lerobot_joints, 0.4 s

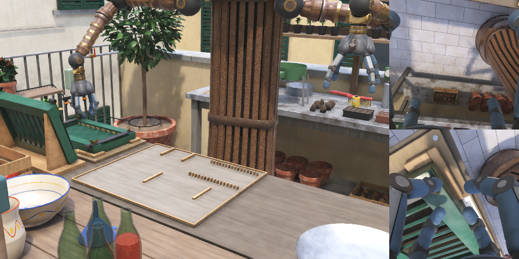R joints 106 95 -139 91 107 -45 -123, 223 -775 94, -1 14 -99, -8 99 14, 54, tips 0 -39 181, 34 0 179, 0 35 179, -35 0 179. L joints 104 82 -83 130 88 -101 154, 396 548 404, 0 0 -100, 63 -77 0, 195, tips 0 110 179, 110 0 179, 0 -110 179, -110 0 179. Torso joints 554. Base. Camera 2085 583 728, -89 -35 -31, -37 93 1
{"right_j1.pos": 106.4, "right_j2.pos": 95.5, "right_j3.pos": -138.9, "right_j4.pos": 91.5, "right_j5.pos": 107.1, "right_j6.pos": -44.8, "right_j7.pos": -123.0, "right_grip.pos": 28, "right_thumb_x.pos": 0.0, "right_thumb_y.pos": -39.1, "right_thumb_z.pos": 180.6, "right_index_x.pos": 34.4, "right_index_y.pos": 0.2, "right_index_z.pos": 179.2, "right_middle_x.pos": 0.2, "right_middle_y.pos": 34.9, "right_middle_z.pos": 178.9, "right_ring_x.pos": -35.2, "right_ring_y.pos": -0.1, "right_ring_z.pos": 178.6, "left_j1.pos": 104.5, "left_j2.pos": 81.7, "left_j3.pos": -82.9, "left_j4.pos": 129.9, "left_j5.pos": 88.0, "left_j6.pos": -100.9, "left_j7.pos": 154.1, "left_grip.pos": 100, "left_thumb_x.pos": 0.0, "left_thumb_y.pos": 109.7, "left_thumb_z.pos": 178.8, "left_index_x.pos": 109.8, "left_index_y.pos": 0.0, "left_index_z.pos": 178.8, "left_middle_x.pos": 0.0, "left_middle_y.pos": -109.7, "left_middle_z.pos": 178.8, "left_ring_x.pos": -109.8, "left_ring_y.pos": 0.0, "left_ring_z.pos": 178.8, "t1.pos": 553.6, "forward.pos": 0.0, "left.pos": 0.0, "turn_left.pos": 0.0}

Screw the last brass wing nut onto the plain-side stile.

{"right_j1.pos": 106.4, "right_j2.pos": 95.4, "right_j3.pos": -138.9, "right_j4.pos": 91.4, "right_j5.pos": 107.2, "right_j6.pos": -44.9, "right_j7.pos": -123.0, "right_grip.pos": 19, "right_thumb_x.pos": 0.0, "right_thumb_y.pos": -31.8, "right_thumb_z.pos": 178.1, "right_index_x.pos": 34.5, "right_index_y.pos": 0.3, "right_index_z.pos": 179.2, "right_middle_x.pos": 0.1, "right_middle_y.pos": 34.6, "right_middle_z.pos": 178.9, "right_ring_x.pos": -35.4, "right_ring_y.pos": 0.0, "right_ring_z.pos": 178.6, "left_j1.pos": 104.5, "left_j2.pos": 81.7, "left_j3.pos": -83.0, "left_j4.pos": 129.9, "left_j5.pos": 88.0, "left_j6.pos": -100.9, "left_j7.pos": 154.0, "left_grip.pos": 100, "left_thumb_x.pos": 0.0, "left_thumb_y.pos": 109.7, "left_thumb_z.pos": 178.8, "left_index_x.pos": 109.8, "left_index_y.pos": 0.0, "left_index_z.pos": 178.8, "left_middle_x.pos": 0.0, "left_middle_y.pos": -109.7, "left_middle_z.pos": 178.8, "left_ring_x.pos": -109.8, "left_ring_y.pos": 0.0, "left_ring_z.pos": 178.8, "t1.pos": 553.7, "forward.pos": 0.3, "left.pos": 0.0, "turn_left.pos": 0.0}
